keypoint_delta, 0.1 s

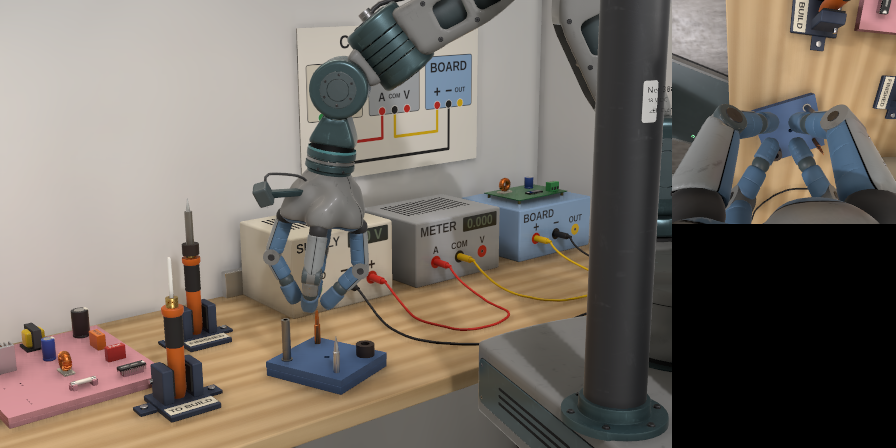R -39 352 1089, -16 99 3, 8 -2 100, 22, tips 0 -21 157, 20 0 158, 0 21 158, -21 0 157. Base. Camera 477, -1 23 97, 100 2 0

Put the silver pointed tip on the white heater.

R507513501527503499523504490t500500500i500500500m500500500r500500500 B500500500
